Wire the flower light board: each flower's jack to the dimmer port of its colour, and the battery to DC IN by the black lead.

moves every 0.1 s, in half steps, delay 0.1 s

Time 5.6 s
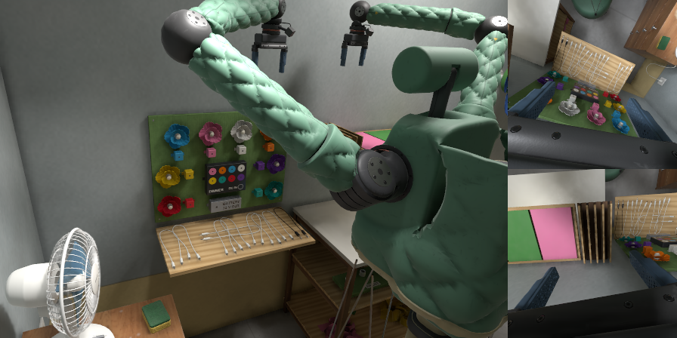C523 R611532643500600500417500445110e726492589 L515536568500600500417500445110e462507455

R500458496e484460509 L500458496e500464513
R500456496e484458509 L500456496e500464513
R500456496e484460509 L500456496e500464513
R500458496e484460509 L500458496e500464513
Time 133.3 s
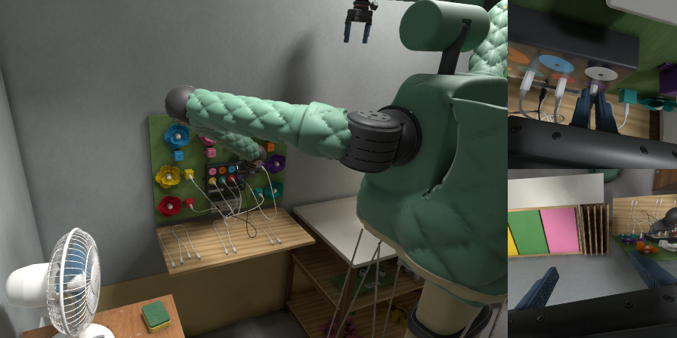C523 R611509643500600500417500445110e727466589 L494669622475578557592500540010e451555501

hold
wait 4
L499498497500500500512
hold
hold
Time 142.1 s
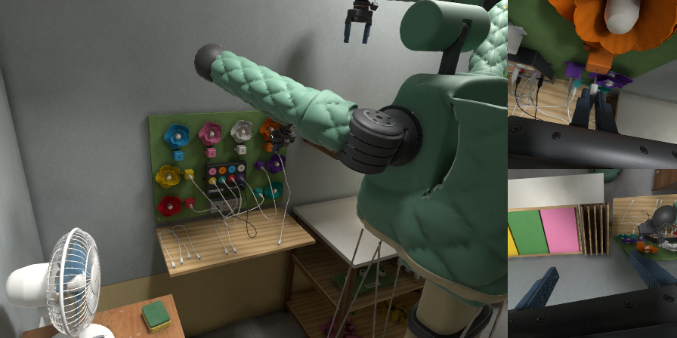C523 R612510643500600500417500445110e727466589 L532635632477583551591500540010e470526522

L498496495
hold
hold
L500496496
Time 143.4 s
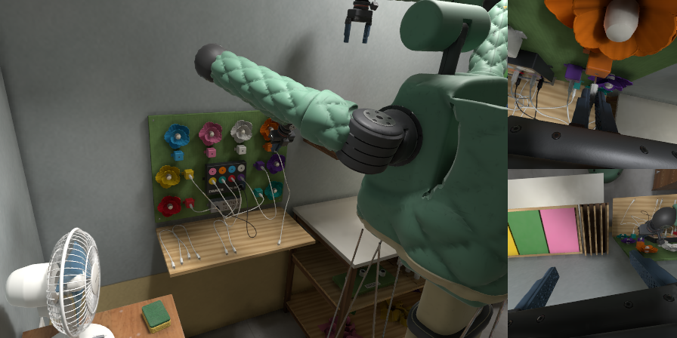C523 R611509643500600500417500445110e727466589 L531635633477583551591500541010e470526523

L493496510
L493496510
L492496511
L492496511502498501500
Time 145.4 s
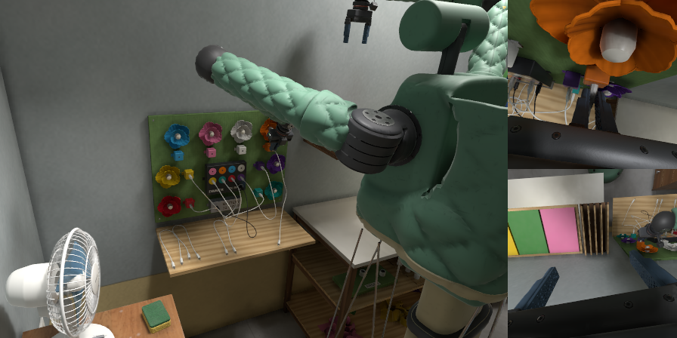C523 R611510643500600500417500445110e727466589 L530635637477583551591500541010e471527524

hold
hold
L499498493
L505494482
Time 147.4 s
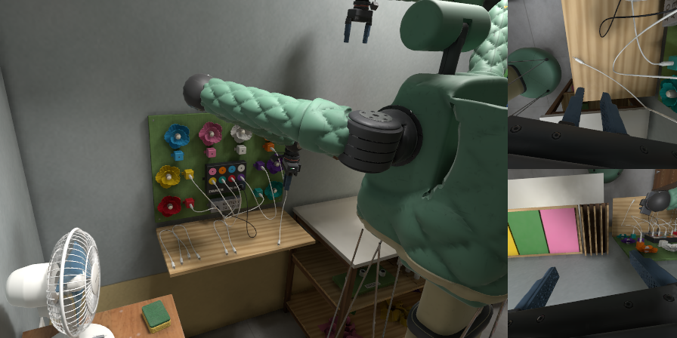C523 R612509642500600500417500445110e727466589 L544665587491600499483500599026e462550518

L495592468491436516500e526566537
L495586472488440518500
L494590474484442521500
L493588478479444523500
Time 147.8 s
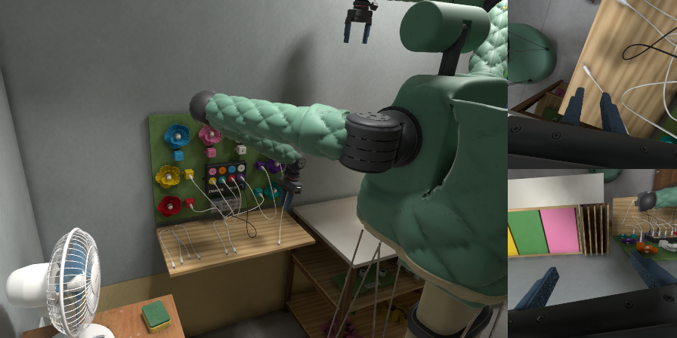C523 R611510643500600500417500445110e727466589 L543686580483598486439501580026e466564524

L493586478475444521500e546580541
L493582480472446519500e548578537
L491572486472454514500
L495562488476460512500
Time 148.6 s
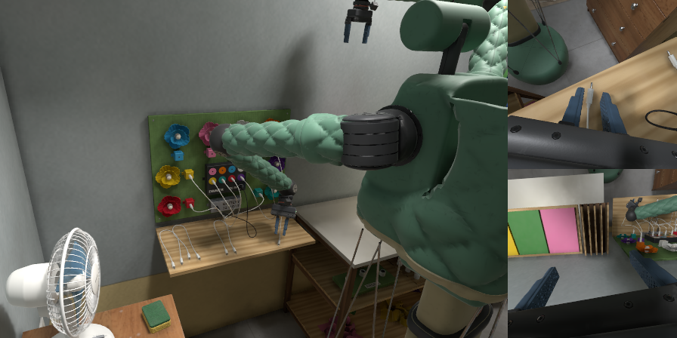C523 R611510643500600500417500445110e727466589 L540716575486580442403500523026e480593534

hold
hold
L499498497
hold
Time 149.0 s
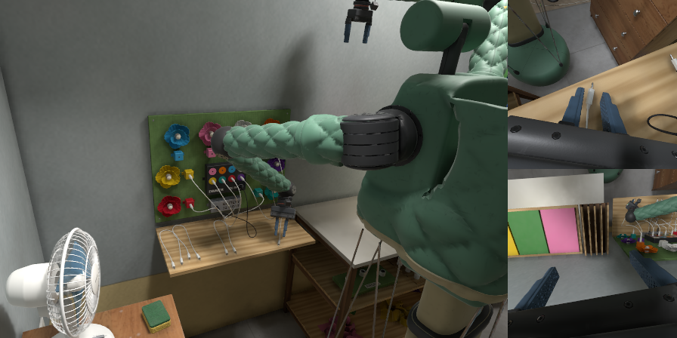C523 R612509643500600500417500445110e727466589 L540717575487579440402500521026e481595534

hold
L498498499
hold
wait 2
L499510497
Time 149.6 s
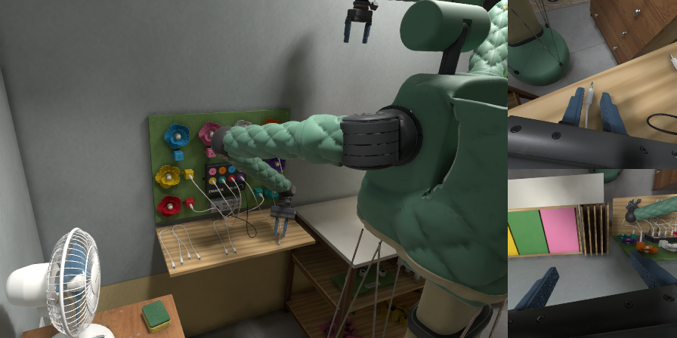C523 R611509643500600500417500445110e727466589 L540718575487579440402500521026e481595534

L499524497
L502530496e520526509
L502528496e520522509
L499520497
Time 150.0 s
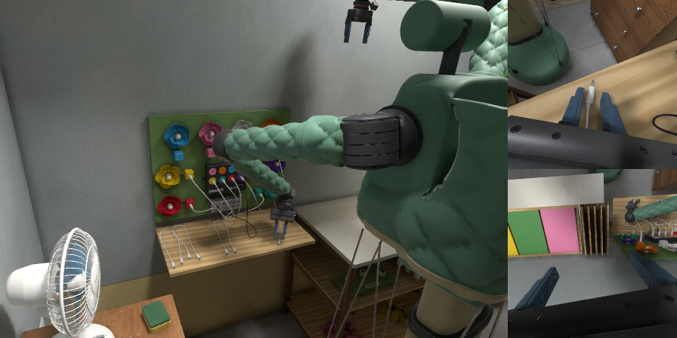C523 R611509643500600500417500445110e727466589 L540721575487579440402500521026e483598534

L499510497
hold
L499498497
L499498497503500499474
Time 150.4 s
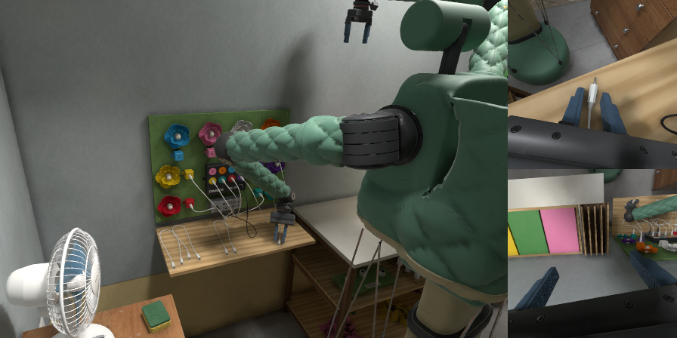C523 R611509643500600500417500445110e727466589 L540726575487579440402500521026e484600535

hold
L499498497500500500500
hold
hold
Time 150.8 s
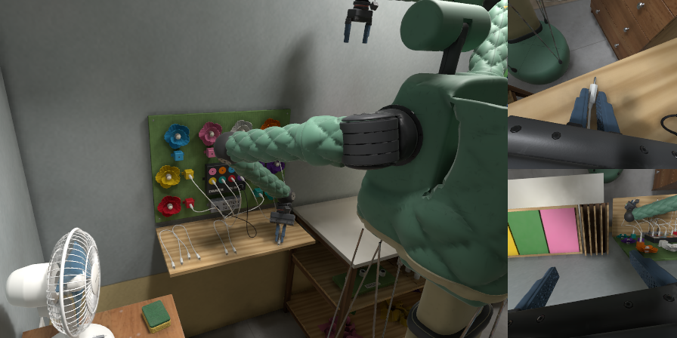C523 R611509643500600500417500445110e727466589 L540726575487579440402500521011e484600534

hold
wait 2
L499486497505506498500
L498470499511516497500
L493450501519528494500
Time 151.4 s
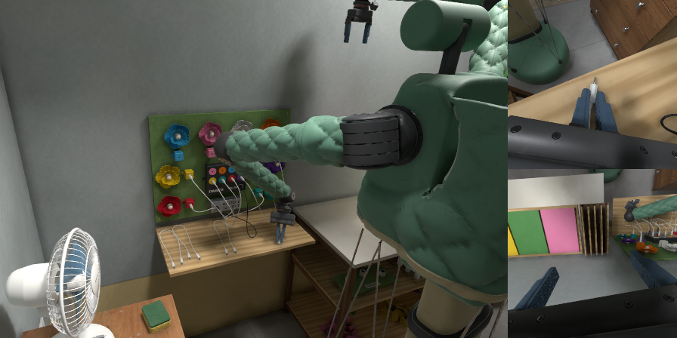C523 R611510643500600500417500445110e727466589 L540725575486580441403500523010e483599534

L486436501525538491500e466434491
L475426505527548487500e455422478
L465418506529556484500e446420462
L458416507527558480500e440420447
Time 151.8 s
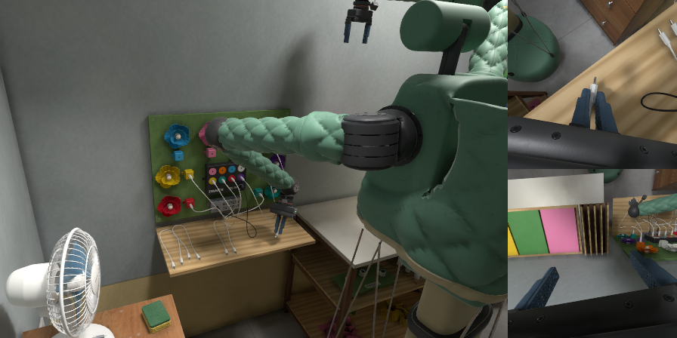C523 R611509643500600500417500445110e727466589 L537712576479590461413500549010e475584531

L455420508523558478500e442430439
L449422511519560478500e445434434
L446426512513560480500e453438436
L441424514509562484500
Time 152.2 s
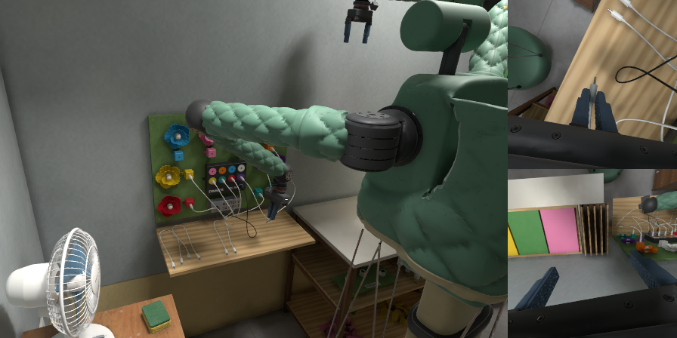C523 R611509642500600500417500445110e727466589 L527695579482598487443500582010e461567517

L438426514506564489500e458470430
L435430515503566495500e465488434
Re482500513 L432436516500566500500e477474454
L431440519501564507500e489458474
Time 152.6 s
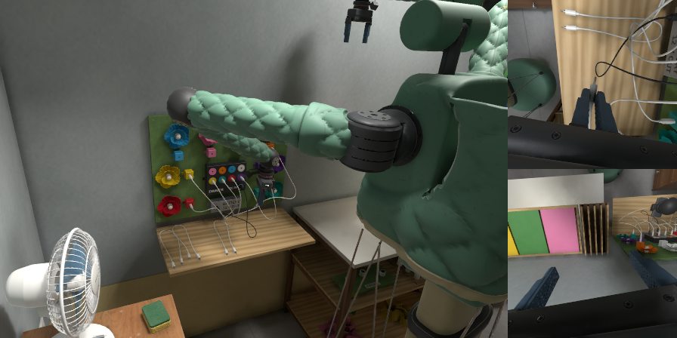C523 R611509643500600500417500445110e727466589 L514679583488599499489500599010e451557501

L428438525503564515500e495448484
L433450523505564521500e492480477
L429448530510566524500e487496466
L429458530515562526500e487494466
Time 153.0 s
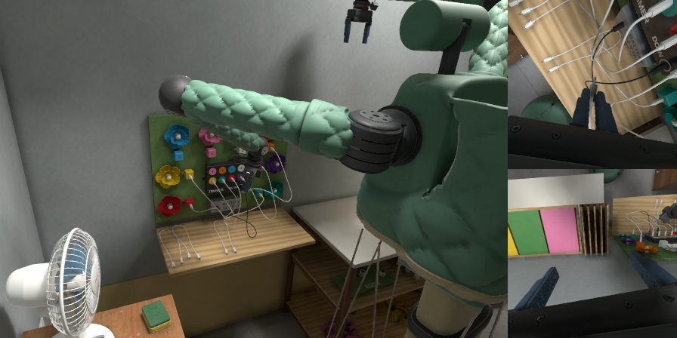C523 R611510643500600500417500445110e727466589 L498667588480598509537500593010e448547493

L431460536522560527500e488490467
L439470538524558527500e482522454
L445478539526552523500e481536451
L454484539525544518500e489526469
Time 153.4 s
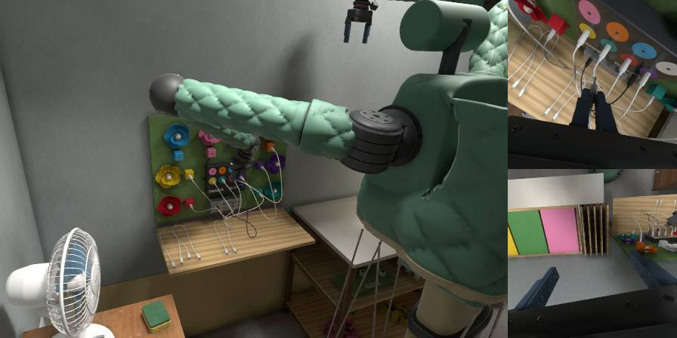C523 R611509643500600500417500445110e727466589 L484659597471590533575500566010e444547483

L466492534520534513500
L479496527514524508500
L490498519511516506500
L496498507
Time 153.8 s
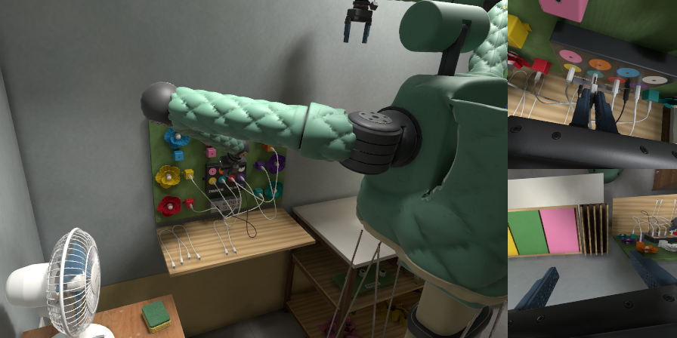C523 R611509642500600500417500445110e727466589 L475657605474580554590500543010e442550476

L500498500
hold
hold
hold
hold
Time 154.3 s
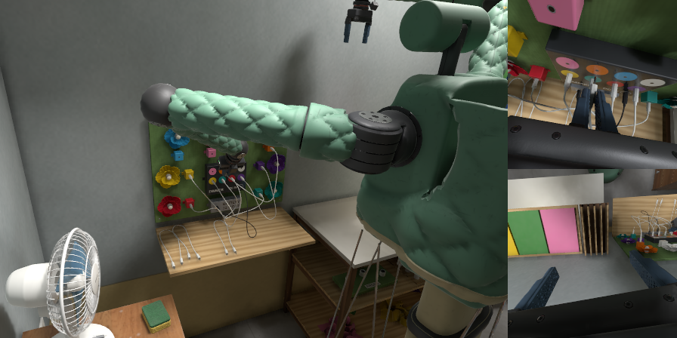C523 R611509643500600500417500445110e727466589 L475657606475579556591500541010e441551475

hold
L501498498501500498500
hold
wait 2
L499496502
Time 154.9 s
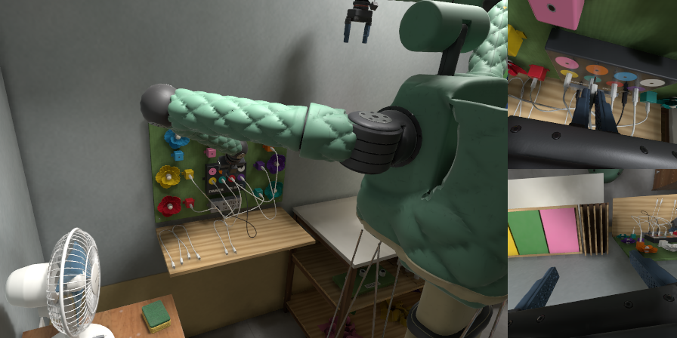C523 R611509643500600500417500445110e727466589 L475657607475579557591499541010e441551475

L497496505499502502500
L497496505
L497496505
L496498507
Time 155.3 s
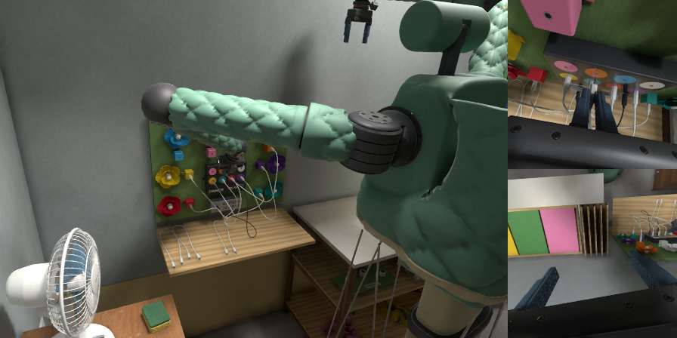C523 R611509643500600500417500445110e727466589 L475657608475579556592500540010e442551476

L495498509
L496498512
L495496513
L493498512
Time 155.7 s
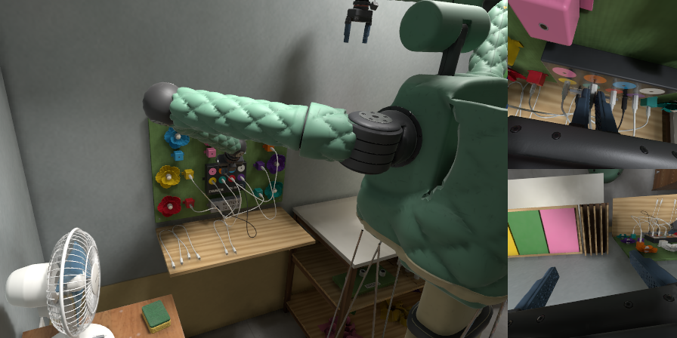C523 R611509642500600500417500445110e727466589 L473657610475579556592500540010e442551478

L493498512
L494498511
L493498512
L494498511
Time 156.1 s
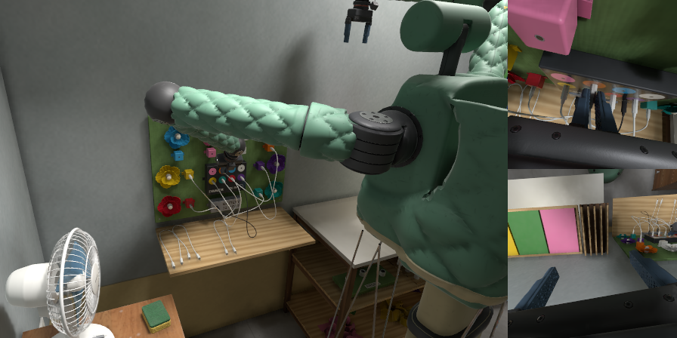C523 R611509642500600500417500445110e727466589 L473657612475579556592500540010e443550480

L493498512
L492498514
hold
hold
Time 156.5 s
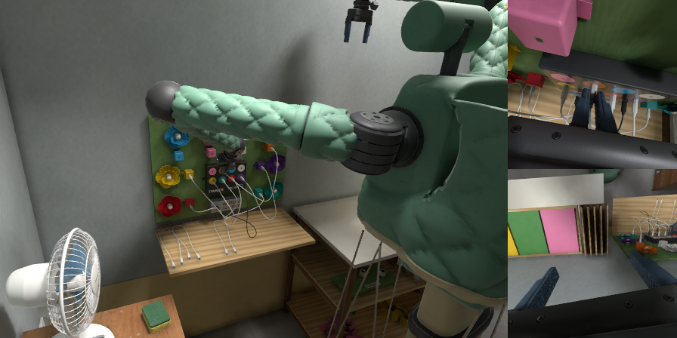C523 R611509642500600500417500445110e726466589 L473657612476580555592500540010e443550481

L498498504
L502498496
L503498495
hold
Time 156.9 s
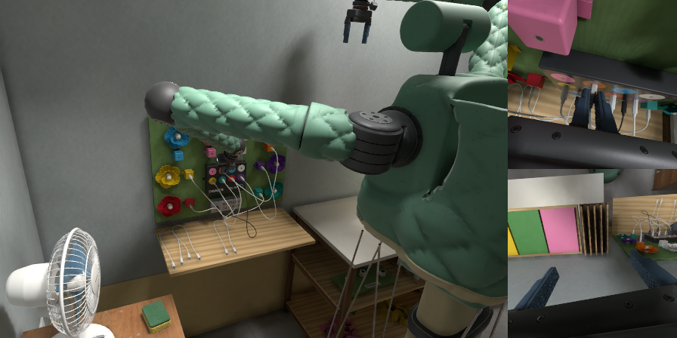C523 R611510643500600500417500445110e726466589 L473657612475579556592500540010e443550480

hold
hold
hold
hold
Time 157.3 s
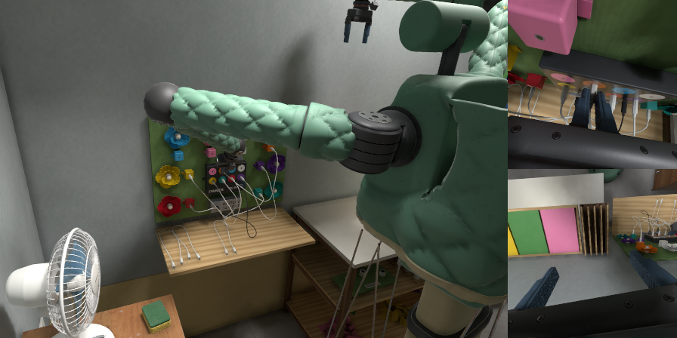C523 R611509643500600500417500445110e727466589 L473657612475579556592500540010e443551479

L503498495500500500512
hold
hold
L502496496
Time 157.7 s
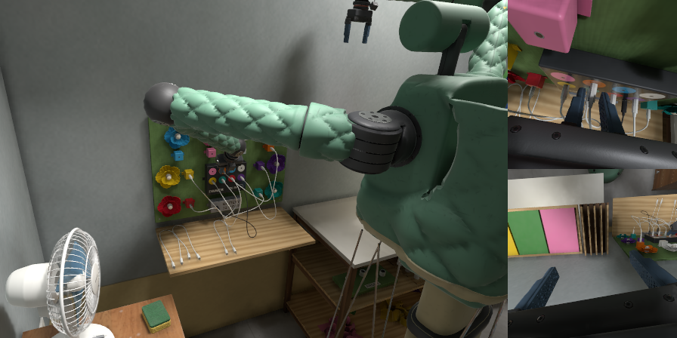C523 R611509643500600500417500445110e727466589 L473657612475579556592501540022e443551479

L503496495
L507492483
L514490465498498499500
L523490440495488497500
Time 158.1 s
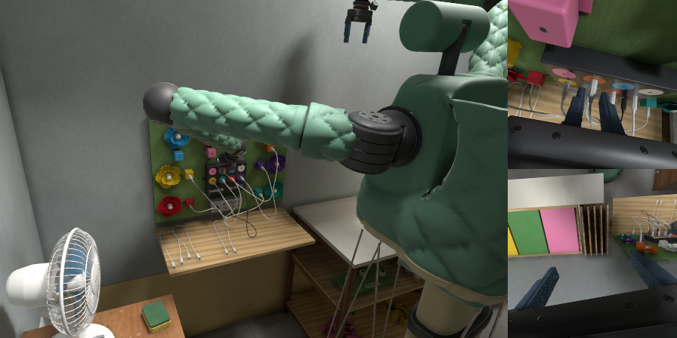C523 R611509643500600500417500445110e727466589 L474656609475579556592500540022e442551478

L531492421488474493504e497490489
L532502415481456485500e502488508
L530514419475442480500e505500521
L527526424472434476500e505514525
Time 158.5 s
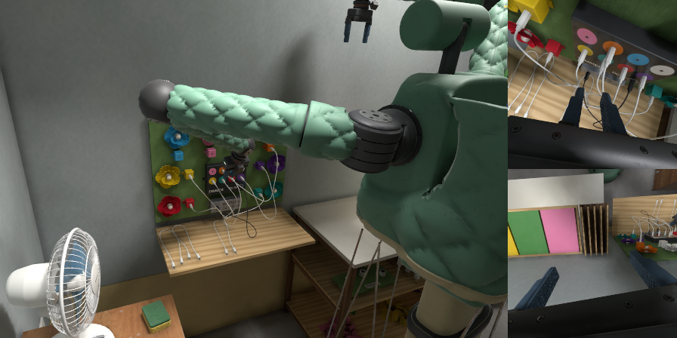C523 R611509642500600500417500445110e727466589 L479656595470585544582499557026e441548474

L523532433476432473500e503522520
L518538437483432473500e502532513
L514544440487430473500e498544499
L510542447493428476500e496544491
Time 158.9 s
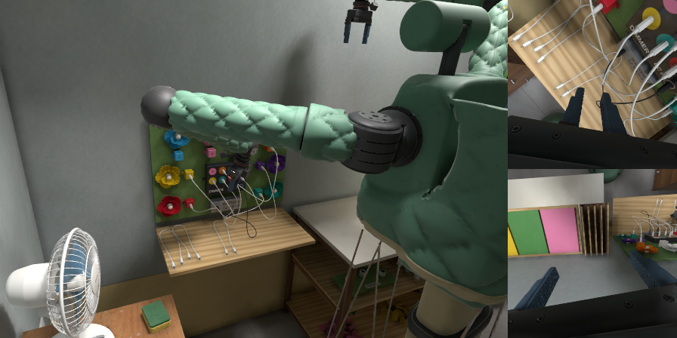C523 R611510643500600500417500445110e727466589 L484664579475596511538499593026e441553475

L510548448495428479500e497548489
L506550455499428486500e496546486
L503558456501426489500e499552488
L500560462502426496500e502550496
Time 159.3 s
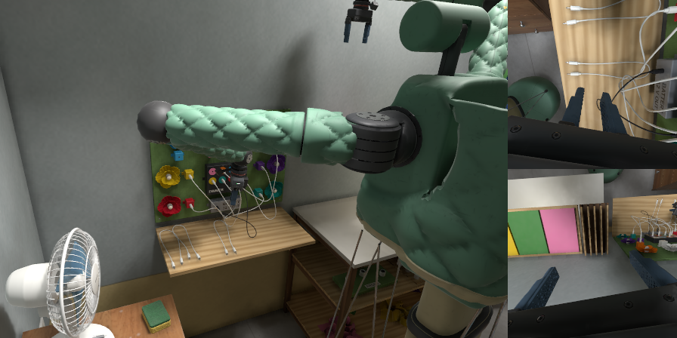C523 R611510642500600500417500445110e727467589 L486676568487599498482500598026e440562470

L498560465498426504500e504542509
L497564467494428508500
L495558472492426511500
L494560474486428513500
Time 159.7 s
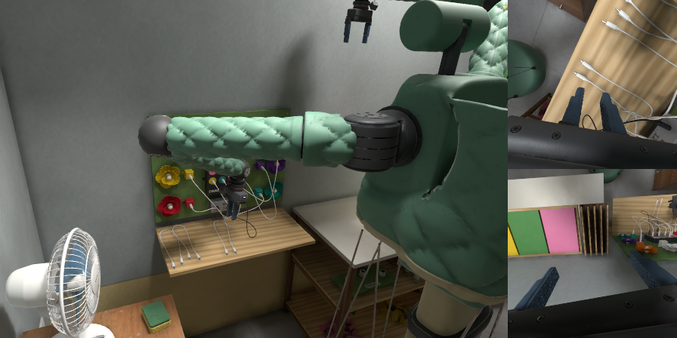C523 R611509643500600500417500445110e727466589 L485690561488599488432500573026e440571469

L493562476479430514500e519544553
L492562477475432514500
L493560480471432512500
L493554483469436506500
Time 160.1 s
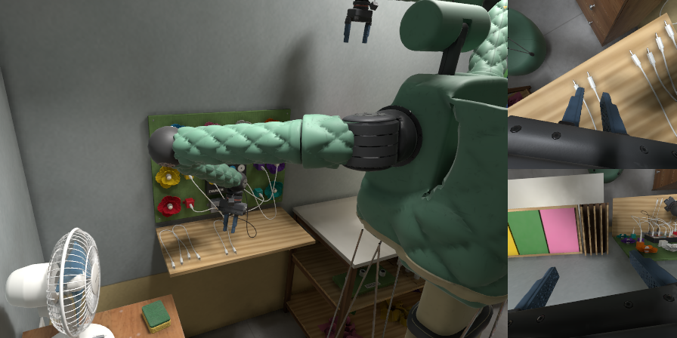C523 R611509643500600500417500445110e727466589 L483704556490593466404500528026e444581478

L492550485467440503500
L492542489473450499500e527552542
L497532494479460498500e524540536
L497520494483470498500
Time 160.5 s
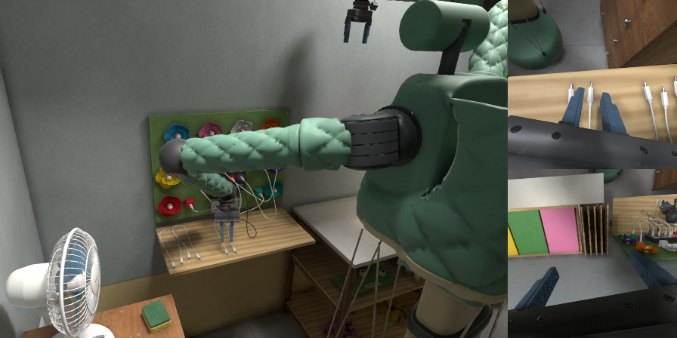C523 R611509643500600500417500445110e727466589 L481715554508583445401500485026e449593485

L500510496490482497500
L499502497
L499500497
hold
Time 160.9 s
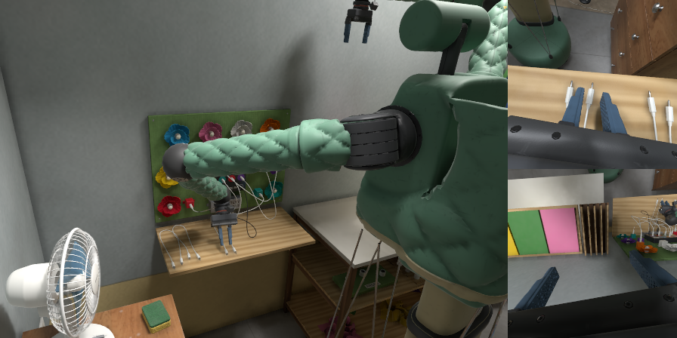C523 R611509643500600500417500445110e727466589 L481717553516579441403500474026e451597487

hold
L499512497
L499524497
L502530496
L501528498
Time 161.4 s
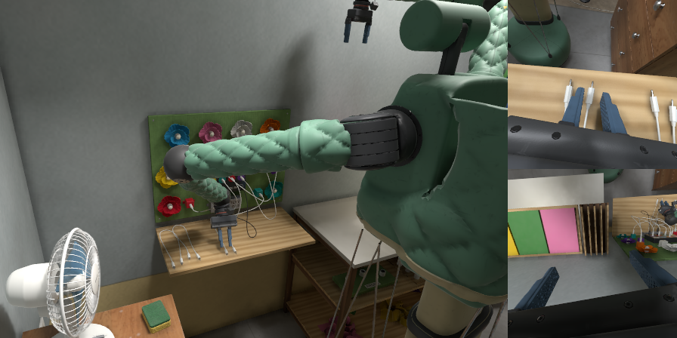C523 R611509643500600500417500445110e727466589 L481721553516579441403500474026e451599488

L501520498
L501510498
hold
hold
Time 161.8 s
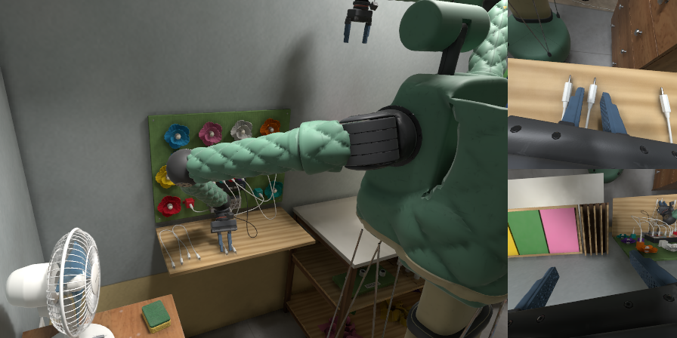C523 R611509643500600500417500445110e727466589 L481726553516579441403500474026e453602489

L499498497499498502474
hold
hold
hold
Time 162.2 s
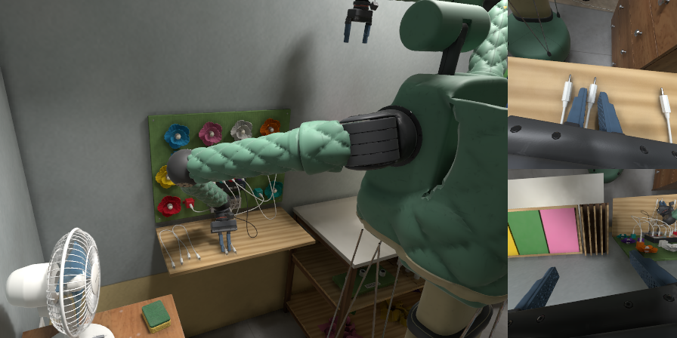C523 R611509643500600500417500445110e727466589 L481726553516579440404499473011e453602489

hold
hold
L501488498506510501500
L502476501512520502500
L506462510519532503500e491466504
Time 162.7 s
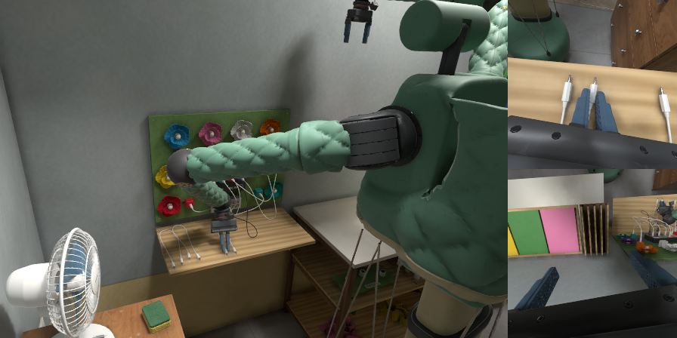C523 R611510643500600500417500445110e727466589 L481725553514580441403500476010e453601488

L508448518524544502500e488454505
L509434530530554500500e485448499
L512430536530558498500e485450494
L516428543531562494500e487452495
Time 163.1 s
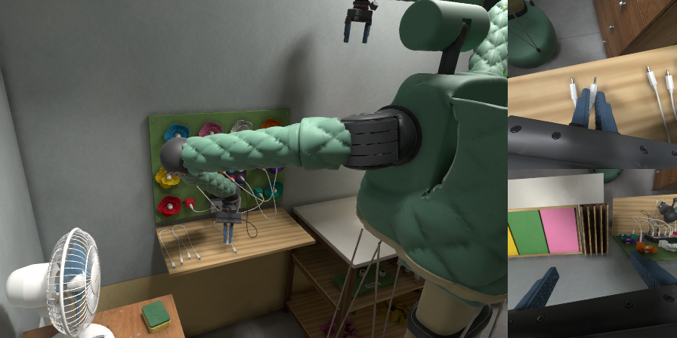C523 R611509643500600500417500445110e727466589 L482715558497589455400500508010e448590486

L517426545528564490500
L518428546524564488500
L522430548520566488500
L521432545514566487500e498464508
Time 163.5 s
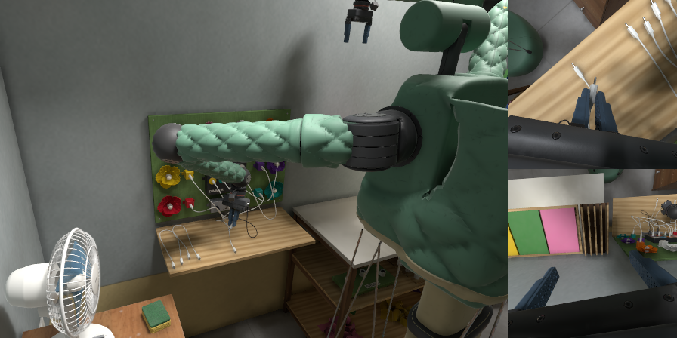C523 R611509643500600500417500445110e727466589 L486699568487597479416500554010e445579482

L522430548511568488500e500460516
L522432548506568492500e505464525
L525434547502570496500e509468534
L522436548500570500500e512468541
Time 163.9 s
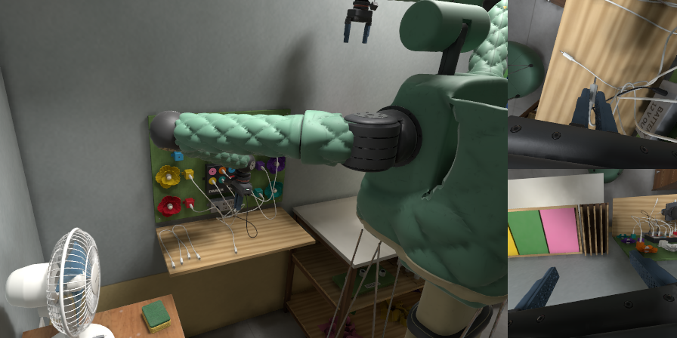C523 R611509643500600500417500445110e727466589 L491686578488599493448500585010e444570484

L520440547499570506500e516466547
L521442545501570512500e518462551
L519444544502572517500e519458549
L516452543505568521500e519464544
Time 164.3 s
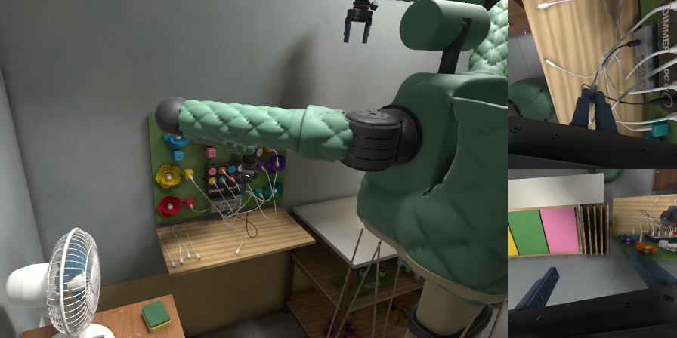C523 R611509643500600500417500445110e727466589 L496671590483598502506500600010e447561492

L513454543507566524500e518462539
L510458544513568527500
L507462547518566526500
L502474547522562523500
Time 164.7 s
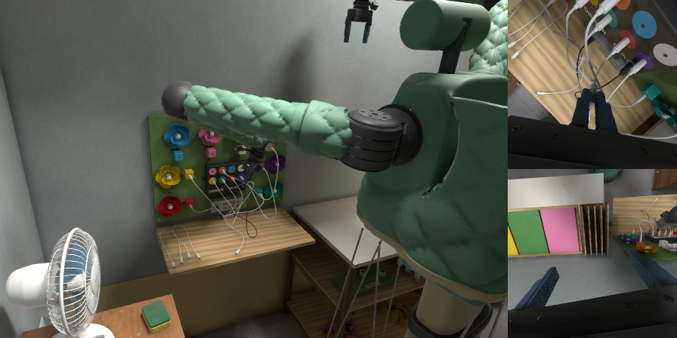C523 R611509643500600500417500445110e727465589 L499661600470593520556500583010e450551498

L496478546524558522500
L491484543523548517500
L489492537519538510500e499504497
L489496528514526508500e500506500
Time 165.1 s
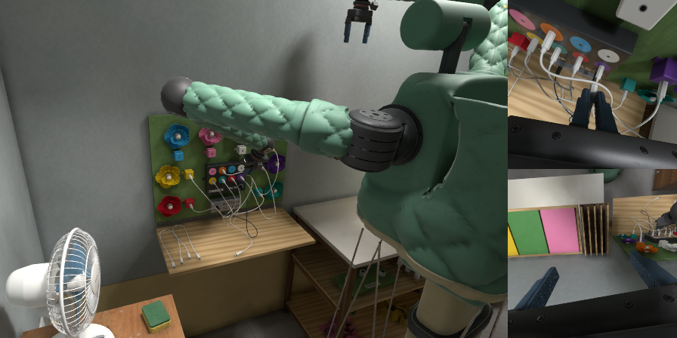C523 R611509643500600500417500445110e727466589 L499657610470584545583501555010e449549496

L491496520507514504500
L495498509
L498498499
hold
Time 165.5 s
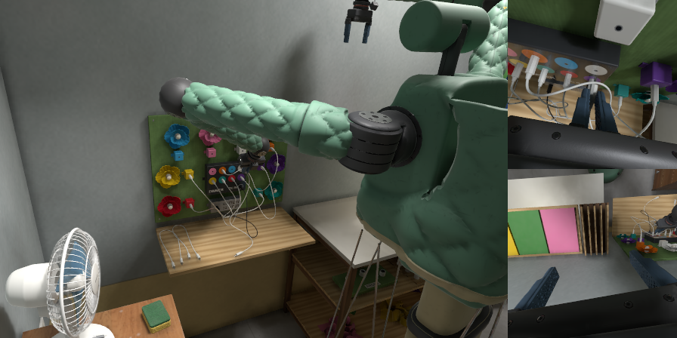C523 R611509643500600500417500445110e727466589 L497657617475579556592501540010e449549496

hold
L500498496502500501500
hold
L498498499498500499500
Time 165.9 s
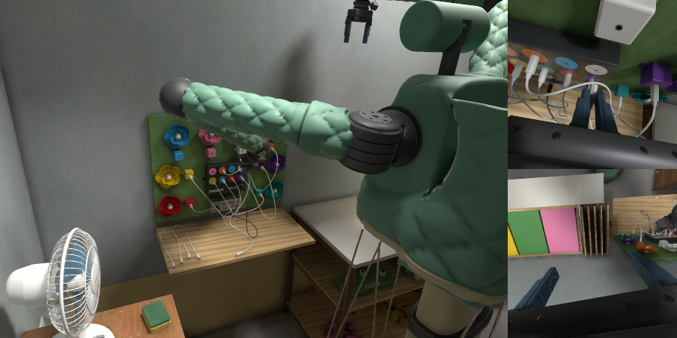C523 R611509643500600500417500445110e727466589 L497657616474578557591501540010e449550495

L497498501496500495500
L497498501492500494500
L497496501491502495500
L496496503493502496500
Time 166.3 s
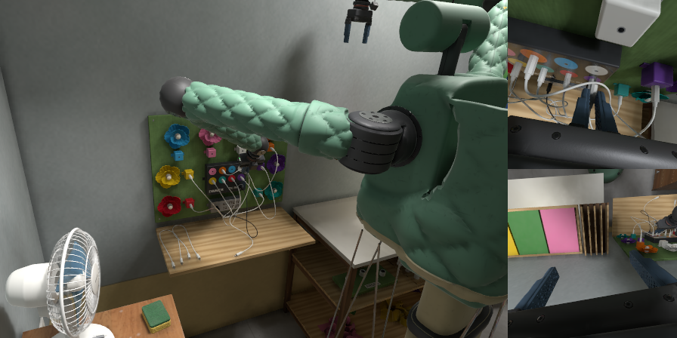C523 R611509643500600500417500445110e727466589 L497657617476581554591500540010e449548496

L496498503496500498500
L495498504
L494496506
L495496509
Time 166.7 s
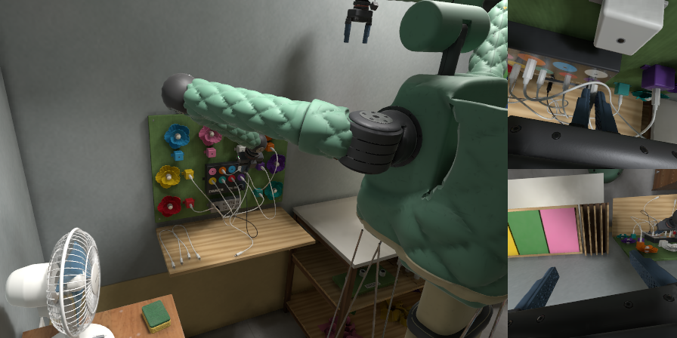C523 R611509643500600500417500445110e727466589 L496657618478583551592500540010e450547498

L493496512
L491498518
L488498523
L486498526
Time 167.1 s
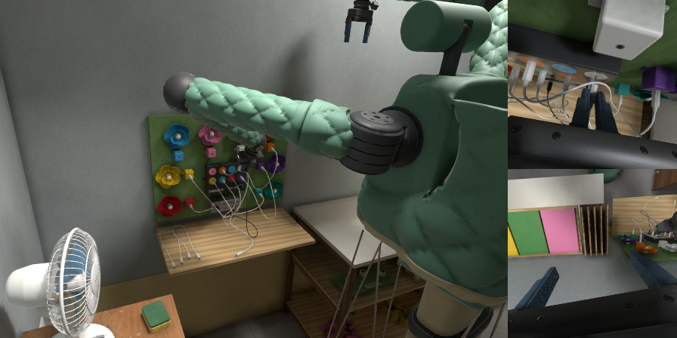C523 R612509642500600500417500445110e727466589 L496657619479584549592500540010e451546499

L484498530
L483500532
L482500533
hold
